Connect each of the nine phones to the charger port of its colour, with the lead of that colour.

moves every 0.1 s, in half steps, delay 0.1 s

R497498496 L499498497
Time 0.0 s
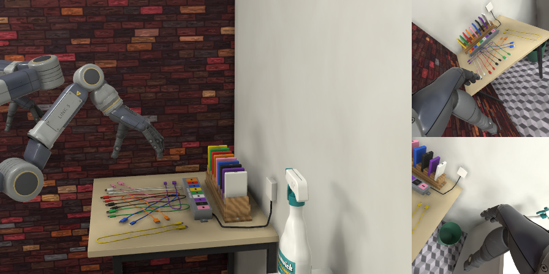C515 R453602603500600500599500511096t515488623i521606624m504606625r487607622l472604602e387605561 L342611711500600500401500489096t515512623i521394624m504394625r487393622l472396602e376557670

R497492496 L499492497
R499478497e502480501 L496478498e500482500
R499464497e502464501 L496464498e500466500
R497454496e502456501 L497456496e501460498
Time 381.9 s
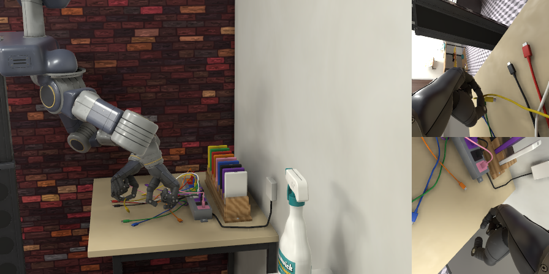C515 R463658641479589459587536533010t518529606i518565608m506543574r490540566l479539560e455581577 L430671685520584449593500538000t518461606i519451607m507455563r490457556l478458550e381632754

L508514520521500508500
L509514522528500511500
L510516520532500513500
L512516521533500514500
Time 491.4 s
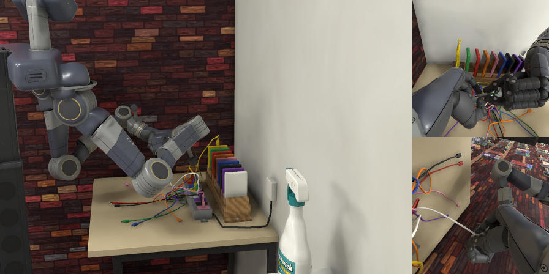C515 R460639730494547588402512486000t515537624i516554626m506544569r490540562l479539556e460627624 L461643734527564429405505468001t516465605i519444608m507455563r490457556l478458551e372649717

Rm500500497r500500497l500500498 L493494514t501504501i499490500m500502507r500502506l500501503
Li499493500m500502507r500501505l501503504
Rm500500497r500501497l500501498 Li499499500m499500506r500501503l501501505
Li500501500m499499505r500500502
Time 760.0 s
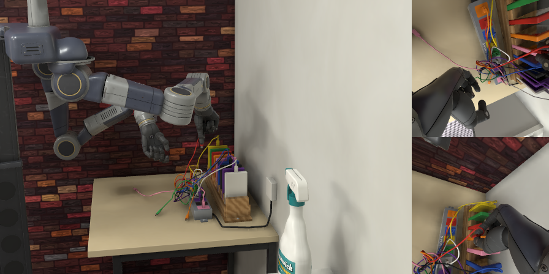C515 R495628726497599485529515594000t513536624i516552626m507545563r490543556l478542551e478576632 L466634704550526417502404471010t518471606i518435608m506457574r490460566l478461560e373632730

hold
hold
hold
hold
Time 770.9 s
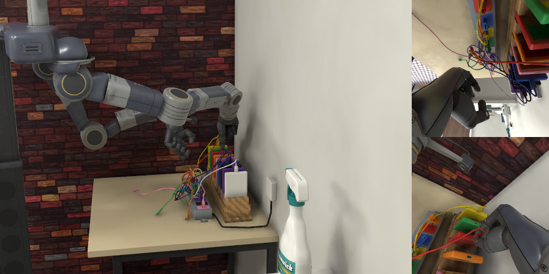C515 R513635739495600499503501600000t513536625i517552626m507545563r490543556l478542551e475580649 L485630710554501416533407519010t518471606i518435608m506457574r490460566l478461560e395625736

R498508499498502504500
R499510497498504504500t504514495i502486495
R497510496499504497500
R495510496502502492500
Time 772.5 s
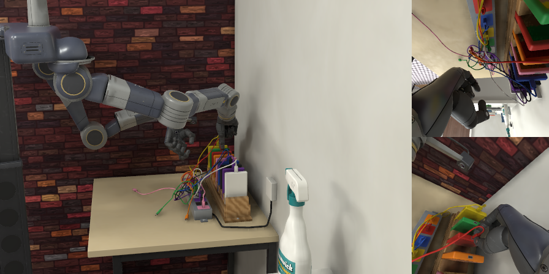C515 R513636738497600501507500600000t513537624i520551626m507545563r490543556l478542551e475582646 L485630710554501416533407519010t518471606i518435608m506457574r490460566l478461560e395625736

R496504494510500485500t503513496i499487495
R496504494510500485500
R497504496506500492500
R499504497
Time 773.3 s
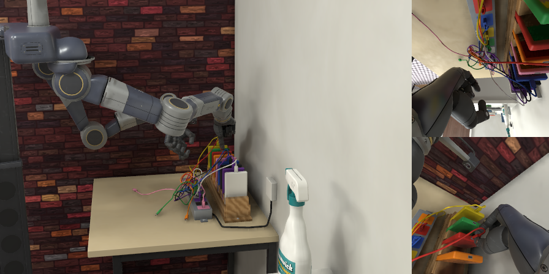C515 R513636738508599508507491599000t512536624i517551626m507545563r490543556l478542551e475585639 L485630710554501416533407519010t518471606i518435608m506457574r490460566l478461560e395625736

hold
R500506496504500495500e502502492
R500506496508500493500
R501506494508500493500t504514496i502486494
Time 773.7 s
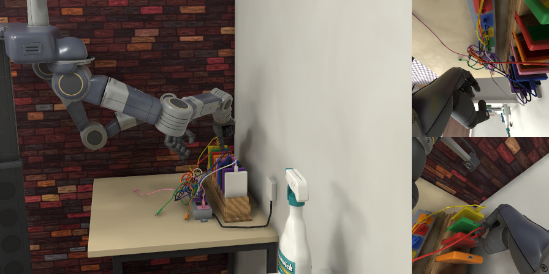C515 R513636738510599511506489599000t512536624i517551626m507545563r490543556l478542551e475585638 L485630710554501416533407519010t518471606i518435608m506457574r490460566l478461560e395625736

R498508495505500494500
R500510496504502497500
R501510498500504500500
hold
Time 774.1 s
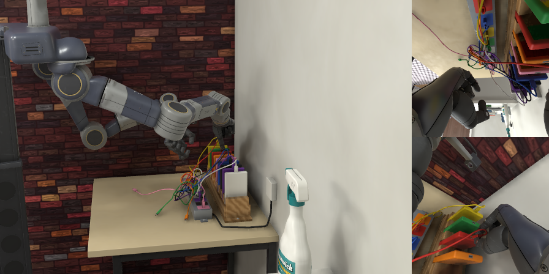C515 R513636738513598515507484599000t512536624i517551625m507545563r490543556l478542551e475587634 L485629710554501416533407519010t518471606i518435608m506457574r490460566l478461560e395625736

R498510499
R499510497501500498500
hold
hold
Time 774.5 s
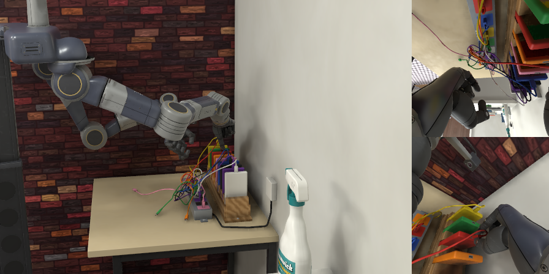C515 R513636738513598515508484598000t512535624i517550625m507545563r490543556l478542551e474587634 L485630710554501416533407519010t518471606i518435608m506457574r490460566l478461560e395625736

hold
R498508499t505520494i503483493
R498506499t505521493i503482492
R498506499497502501500i503481492
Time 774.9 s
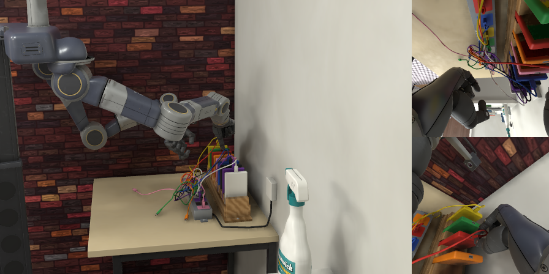C515 R513636738513598515508484598000t511536624i517550625m507545563r490543556l478542551e474588634 L485630710554501416533407519010t518471606i518435608m506457574r490460566l478461560e395625736

hold
R498506499498502499500
Rt506522493i502481491
R498508499500502500500
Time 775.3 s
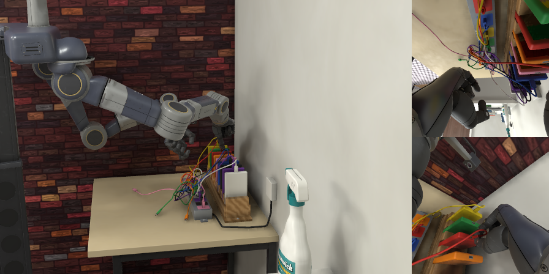C515 R513636738513598514509485598000t511536624i518549625m507545563r490543556l478542551e475587634 L485630710554501416533407519010t518471606i518435608m506457574r490460566l478461560e395625736

hold
hold
hold
R497506496498488499500
R497506496498478499500t506520493i502482492
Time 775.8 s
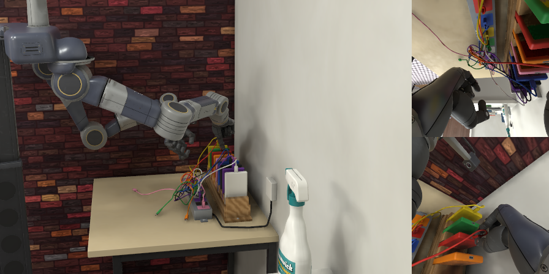C515 R513636738513598514510484598000t510536625i518550625m507545563r490543556l478542551e475587634 L485629710554501416533407519010t518471606i518435608m506457574r490460566l478461560e395625736

R498506499500474500500t506519494i502483493
R496506498500472500500t506518494
R496506498500472500500i501483493
R496508498497474501500
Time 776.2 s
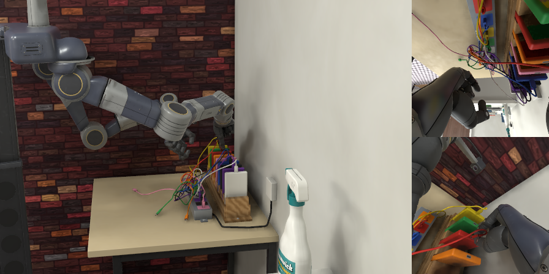C515 R513636738511598517492484598000t512536625i519550625m507545563r490543556l478542551e474588637 L485630710554501416533407519010t518471606i518435608m506457574r490460566l478461560e395625736

R496508498497478501500
R496506498500484500500
hold
hold
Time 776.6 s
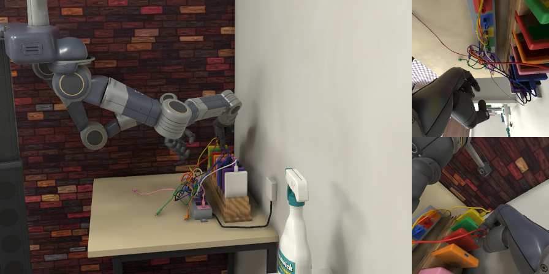C515 R513636738508598518477485596000t512536625i518550625m507545563r490543556l478542551e474588641 L485630710554501416533407519010t518471606i518435608m506457574r490460566l478461560e395625736

hold
R496506500497502501500t504515496i502487495
R496504500496504500500t503513497i501489496
R496502500496504498500t503512497i500490496
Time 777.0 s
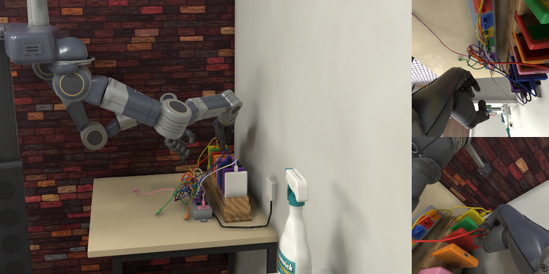C515 R513636738508598517478485596000t513535625i519550625m507545563r490543556l478542551e474588641 L485630710554501416533407519010t518471606i518435608m506457574r490460566l478461560e395625736

R496502500496506498500t503511497i499492497m500500501r500499501l500499501
R496502500496508500500t503511497m500500502r500499502l501499502
R496502500496508500500i501493498m500499503r500499503
Rt503511498m500499503r500499503l501499502
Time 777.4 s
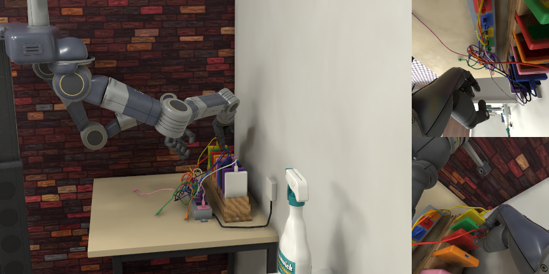C515 R512635738510599514483488598000t512534626i518550625m507545564r490542557l478541552e474587640 L485630710554501416533407519010t518471606i518435608m506457574r490460566l478461560e395625736

R498502499498500499500i500494498m500499503l500499502
R498502499500498500500t503510498r500499502
Rm500500502l500500502
hold
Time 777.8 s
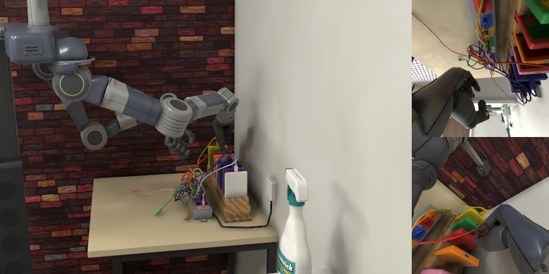C515 R512635738510599513483489598000t512535626i517551626m507544568r490541560l478540554e474586640 L485630710554501416533407519010t518471606i518435608m506457574r490460566l478461560e395625736

Rt503509498r500500501
R497502501500502500500t503511497i501492497m500500501r500500501
R497502501500512500500t504515495i502487495e503494495
R497502501500520500500t504519494i503483494m500500498r500501498l501501498
R498504499499526497500m500500497
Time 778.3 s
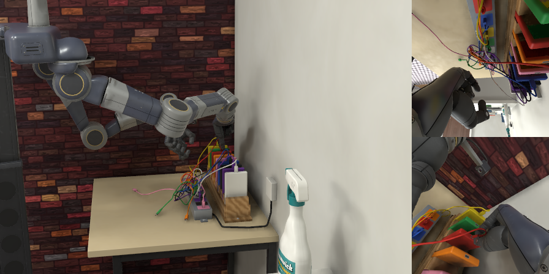C515 R512636738510599513487488598000t512536625i517551626m507544569r490541561l478540556e475586640 L485629710554501416533407519010t518471606i518435608m506457574r490460566l478461560e395625736

R498504499500526496500r500500497
R498504499500522496500t505519494m500500497r500501497l500500498
R498506499502518496500
R498506499501512498500
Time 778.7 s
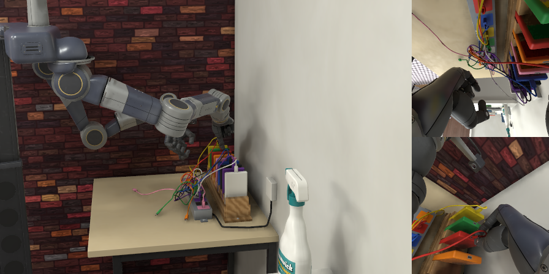C515 R512636738515598511504489599000t510535625i517549625m507544566r490542558l479541553e475585636 L485630710554501416533407519010t518471606i518435608m506457574r490460566l478461560e395625736

R498508499m500501498r499501498l500501498
hold
hold
R498504499500498500500
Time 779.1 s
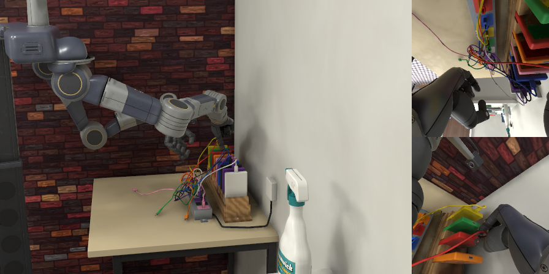C515 R512636738516598511509488599000t510535625i517549625m507545563r490543556l478542551e475585635 L485630710554501416533407519010t518471606i518435608m506457574r490460566l478461560e395625736

R498502499500494500500
R498500499500492500500t506518495i502487495
R496498498
R496496498i502488495
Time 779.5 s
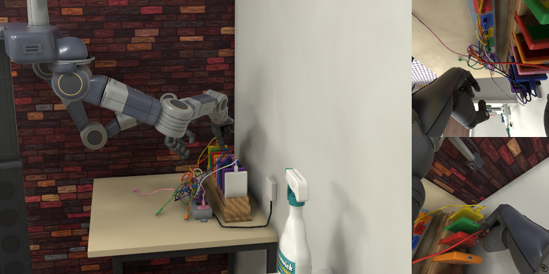C515 R513636738516598511506488599000t510535625i517549625m507545563r489543556l478542551e475586635 L485630710554501416533408519010t518471606i518435608m506457574r490460566l478461560e395625736

R498496499498498499500t506518495
R497496501
R497496501
hold
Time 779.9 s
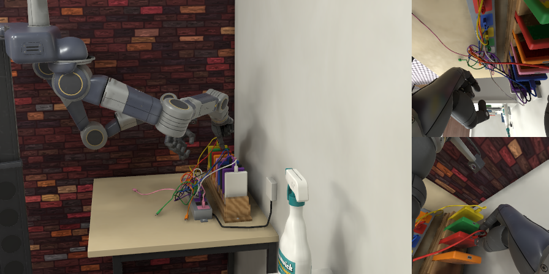C515 R512635738515598511504488599000t510535625i517550625m507545563r489543556l478542551e475585635 L485630710554501416533407519010t518471606i518435608m506457574r490460566l478461560e395625736

Rt506516495
hold
hold
hold
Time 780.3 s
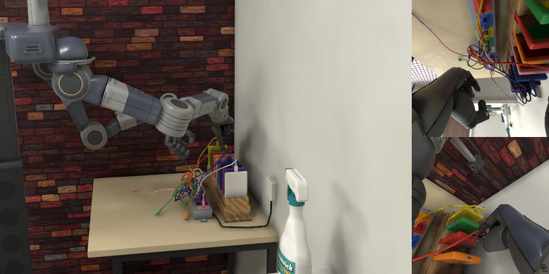C515 R512635738515598511504488599000t510536625i517550625m507545563r489543556l478542551e475585635 L485630710554501416533408519010t518471606i518435608m506457574r490460566l478461560e395625736

R497498501
hold
hold
hold
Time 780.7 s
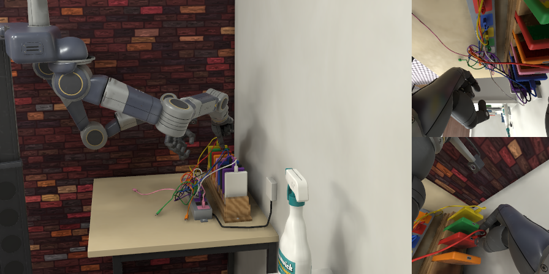C515 R512635738515598511504488599000t510536625i517550625m507545563r489543556l478542551e475585636 L485630710554501416533408519010t518471606i518435608m506457574r490460566l478461560e395625736

hold
R500498500496514505500
R500496500491526509500e508476515
R499496502490530511500
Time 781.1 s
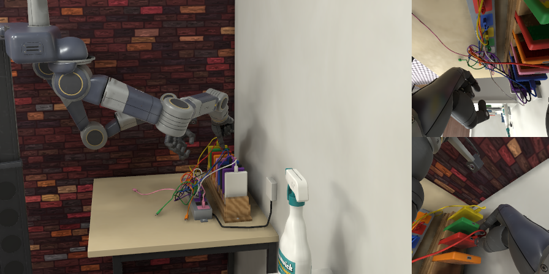C515 R513635738515599509509490599000t510536625i517550625m507545563r489543556l478542551e475584636 L485630710554501416533408519010t518471606i518435608m506457574r490460566l478461560e395625736

R499498502491528509500
R497500501495518506500
hold
hold
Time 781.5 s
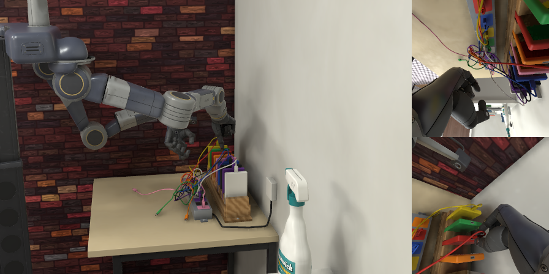C515 R513635738509600501527497596000t510536625i517550625m507545563r489543556l478542551e477580639 L485630710554501416533408519010t518471606i518435608m506457574r490460566l478461560e395625736

hold
hold
R497500501i503485494
R497502501t506517495
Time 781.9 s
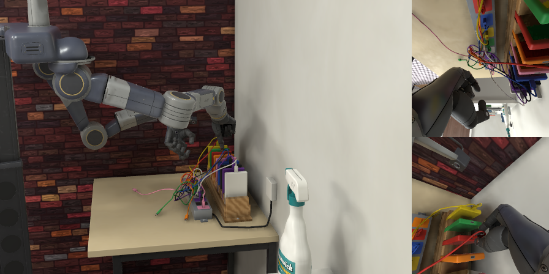C515 R513635738508600501528497596000t510536625i517550625m507545563r489543556l478542551e477580639 L485630710554501416533407519010t518471606i518435608m506457574r490460566l478461560e395625736

R498502499
R496502498502502496500
R496502498504504495500
R496504498507502495500
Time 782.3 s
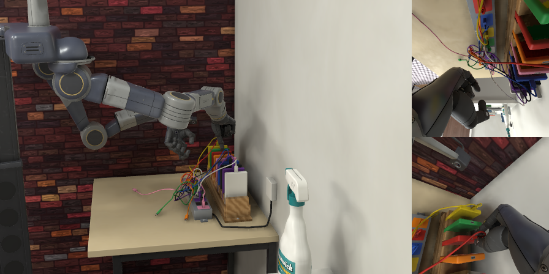C515 R513635739510599502529495596000t510535625i517549625m507545563r489543556l478542551e477581639 L485630710554501416533407519010t518471606i518435608m506457574r490460566l478461560e395625736

R497504496507502495500
hold
hold
hold
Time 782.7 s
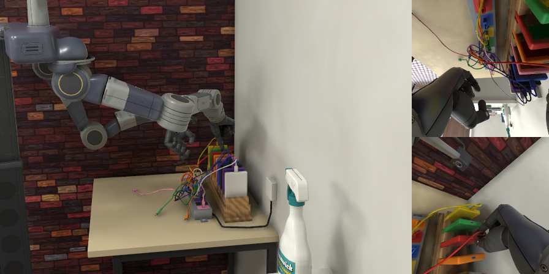C515 R513635738513599505530491595000t510535625i517549625m507545563r489543556l478542551e476582636 L485630710554501416533407519010t518471606i518435608m506457574r490460566l478461560e395625736

R502504501499500506500
R504504502499500511500e502494514
R502504501497500510500
R501504498497500507500
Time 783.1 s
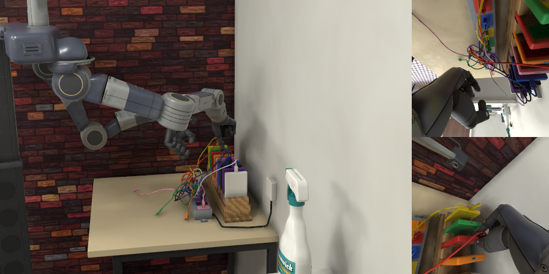C515 R513636739508600505530493595000t510535625i517549625m507545563r489543556l478542551e477581637 L485630710554501416533407519010t518471606i518435608m506457574r490460566l478461560e395625736

R496504498501500494500
R492504498503500479500
R490506497504500478500
R492506498502500486500
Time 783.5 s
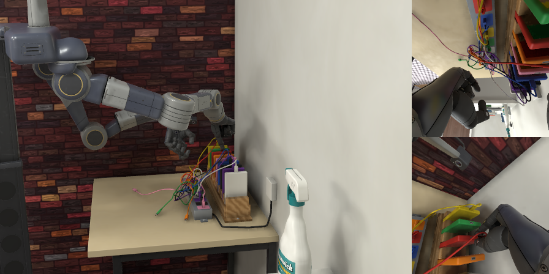C515 R513636739516599506529490595000t510535625i517549625m507545563r489543556l478542551e477581636 L485630710554501416533407519010t518471606i518435608m506457574r490460566l478461560e395625736

R498506499498500504500
R506506501496500518500
R508506502496500522500
R504506500497500516500
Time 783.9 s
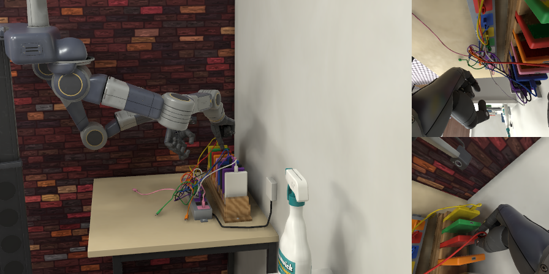C515 R513636739511599505530492595000t510535625i517548625m507545563r489543556l478542551e477581637 L485630710554501416533407519010t518471606i518435608m506457574r490460566l478461560e395625736

R496508498501500498500e501496498
R491508496502500481500
R491508496502500477500
R492508498502500486500
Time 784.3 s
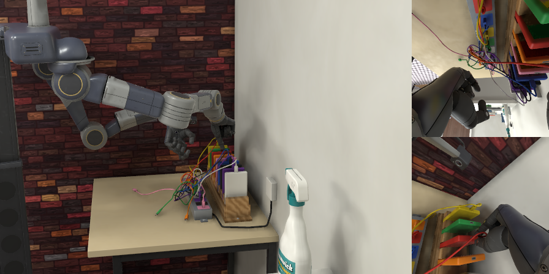C515 R513636739516599506529490595000t509535625i517548625m507545563r489543556l478542551e477580636 L485630710554501416533407519010t518471606i518435608m506457574r490460566l478461560e395625736

R498508499500500500500
R503508499497500512500t507519494
R503508499497500512500
hold
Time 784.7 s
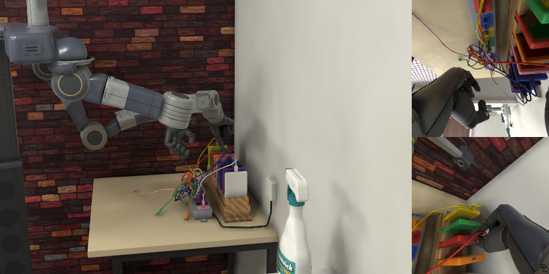C515 R513636739515599506530490595000t509535625i517548625m507545563r489543556l478542551e477580636 L485630710554501416533407519010t518471606i518435608m506457574r490460566l478461560e395625736

hold
R499504497
R499502497t508518495
R498498499
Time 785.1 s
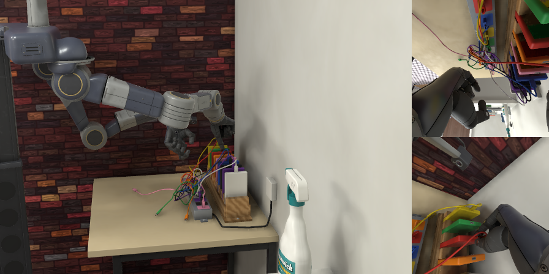C515 R513636739514599506530491595000t509535625i517548625m507545563r489543556l478542551e477580636 L485630710554501416533407519010t518471606i518435608m506457574r490460566l478461560e395625736

R498496499
R498492499i502488495
R496486498
R493480497
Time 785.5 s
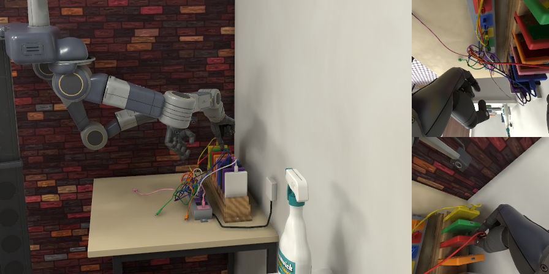C515 R513635739513599505530491595000t510534625i517548625m507545563r489543556l478542551e477580636 L485630710554501416533408519010t518471606i518435608m506457574r490460566l478461560e395625736

R492478498
R494484499
hold
hold
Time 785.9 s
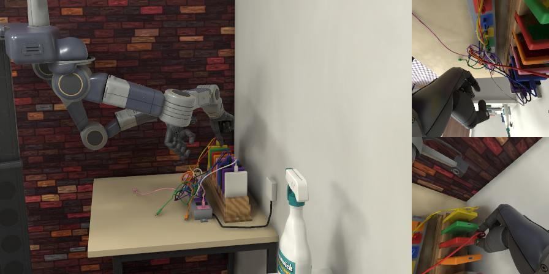C515 R512632738513599505530491595000t510535625i517549625m507545563r489543556l478542551e478578635 L485630710554501416533407519010t518471606i518435608m506457574r490460566l478461560e395625736

hold
L491490514508502484500t500502500i500499500
R496496498499500502500 L484482528515504463500
R491488491497498505500e502490496 L481478535520506454500
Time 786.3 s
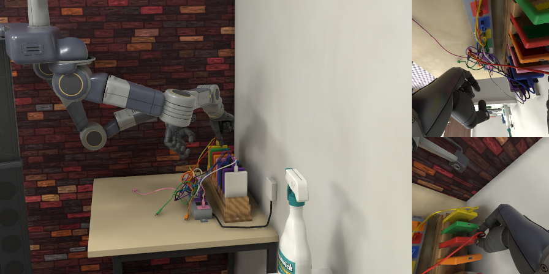C515 R512632738513599505530491595000t510535625i517549625m507545563r489543556l478542551e478578635 L485628712553500415525404515011t518471606i518435608m506457574r490460566l478461560e394625736

R484478481497498507500e505482489 L483478536521508450500
R483474474496500509500 L489480537522508449500
R483474472495502511500 L496482536524506445500
R482472469494500513500 L504482533525508443500
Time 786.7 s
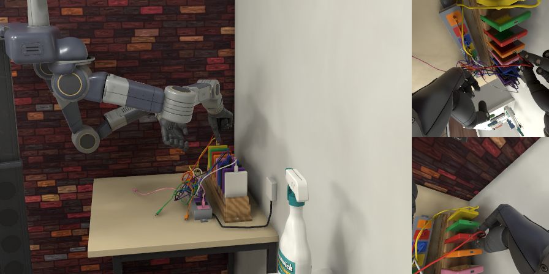C515 R509627734507600503530495595000t510535625i517549625m507545563r489543556l478542551e478575633 L482624720547495412488401499012t518472606i518434608m506457574r490460566l478461560e387628736

R482472467491500514500 L509486528525508443500
R482474467491500514500 L516490521526508441500
R480478464493500514500 L521494512526508441500
R481482462492500516500 L526498497525506443500
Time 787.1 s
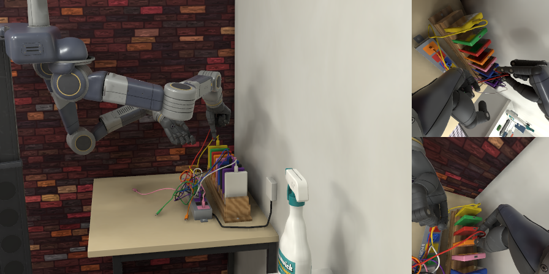C515 R506622728499600498530502595000t510535625i517549625m507545563r489543556l478542551e479572629 L484621725540494409452414485012t518472606i518434608m506457574r490460566l478461560e383630736

R483482461490500515500 L529500485524506445500
R483486461491500514500 L532502475525506448500
R483488461493500514500 L533504472524506449500
R486490464493500514500e500492487 L533506469521506452500
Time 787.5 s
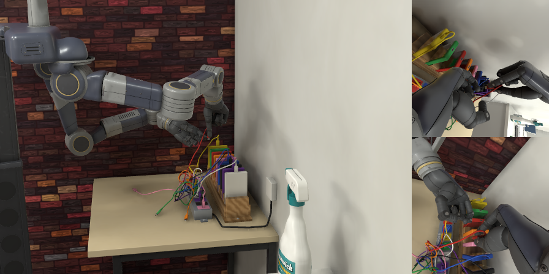C515 R502619719488599492529511595000t510535625i517549625m507545563r489543556l478542551e479571624 L490621723533496406421445475012t518472606i518434608m506457574r490460566l478461560e382630734

R488492470494498513500e500492491 L527506471518506458500
R491496482e500496496 L516504481512502475500
hold
hold
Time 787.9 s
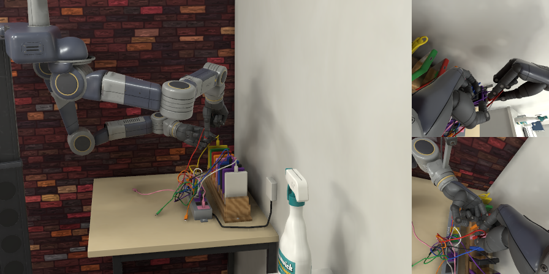C515 R499618713480597488527517595000t510535625i517549625m507545563r489543556l478542551e479570621 L497623717529500404408473473012t518472606i518434608m506457574r490460566l478461560e384629733

hold
hold
hold
L498498499
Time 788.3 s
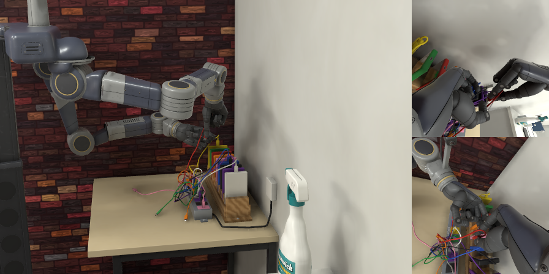C515 R499618713480597488527517595000t510535625i517549625m507545563r489543556l478542551e479570621 L496623717529500404408473472012t518472606i518434608m506457574r490460566l478461560e383630733

L498496499
hold
hold
Rt508517495
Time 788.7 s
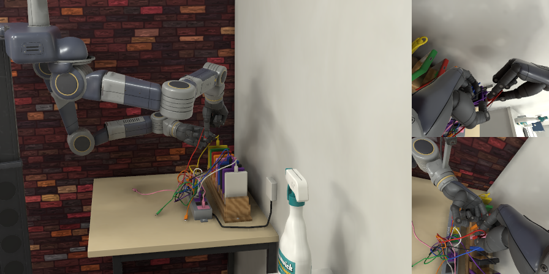C515 R499618713480597488527517595000t510535625i517549625m507545563r489543556l478542551e479570621 L496623717529500404408473472012t518472606i518434608m506457574r490460566l478461560e384629733

hold
L498498490499504502500t500501500i500498500
L501498474501512507500
L503496466500512509500
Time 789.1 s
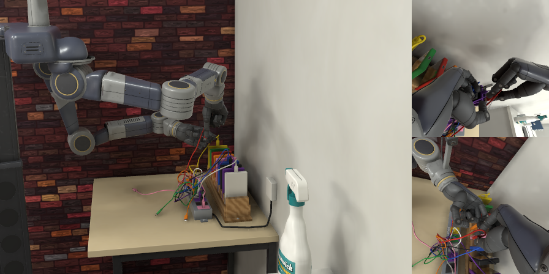C515 R499618713480597488527517595000t510535625i517549625m507545563r489543556l478542551e479570621 L497623716527500404407472475013t518473606i518433608m506457574r490460566l478461560e384629733

L506492469
Rt505517495 L504492478
L502492486
L501494494
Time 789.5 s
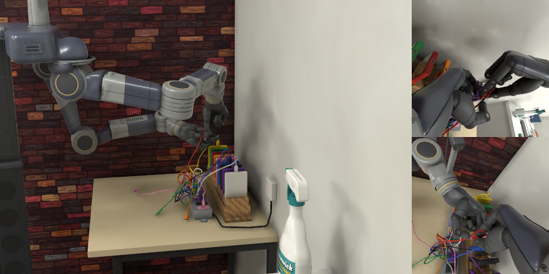C515 R499618713480597488527517595000t510535625i517549625m507545563r489543556l478542551e479570621 L498622710523501403407469478014t518473606i518432608m506457574r490460566l478461560e387629734

L501498498
hold
hold
hold
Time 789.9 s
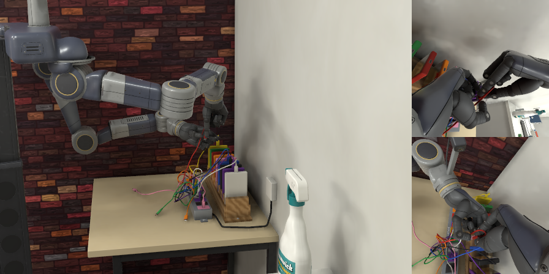C515 R499618713480597488527517595000t510535625i517549625m507545563r489543556l478542551e479570621 L498621709523501403407469478014t518473606i518432608m506457574r490460566l478461560e387628733

L498498499t500495500i500505500
L499498497
Li500505500
L501500498i501505500
